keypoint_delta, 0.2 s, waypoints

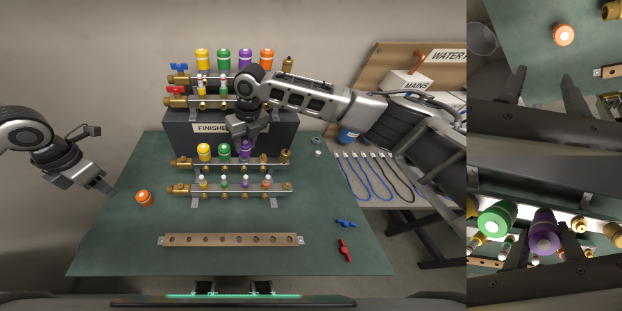R 38 368 346, 1 100 0, 91 0 42, 41. L -352 379 201, 0 100 0, 91 0 -42, 51. Base. Head 0 50. Camera 1331, 0 77 64, 100 0 0

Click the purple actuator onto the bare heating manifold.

R500500500509500504491500496 L500500500 B500500500 E500499
